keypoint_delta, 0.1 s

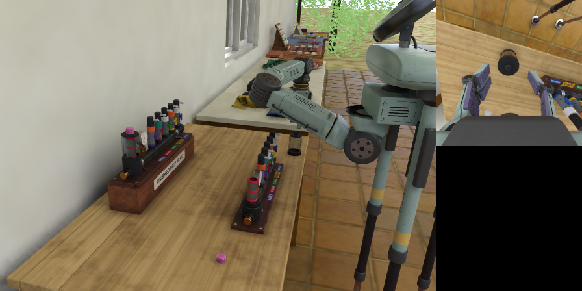R 355 509 1597, 0 100 -1, 0 -1 -100, 74. Base. Camera 1459, 1 36 93, 100 -2 0

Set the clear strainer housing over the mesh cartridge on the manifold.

R500505500499500502500501502 B500500500
